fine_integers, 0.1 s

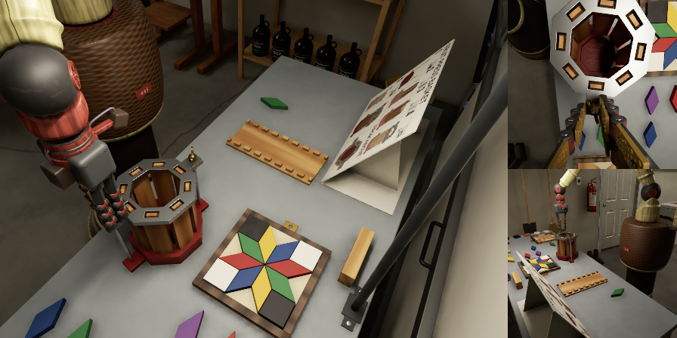R 517 -386 195, 0 1 -100, 100 2 0, 22. Base. Camera 908 -548 719, -33 57 -75, 84 53 3
51745,-38609,19535,-21945,-22387,-35,2176,0,0,0

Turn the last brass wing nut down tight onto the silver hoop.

51733,-38627,19549,-21976,-22366,-55,3027,-11,13,3
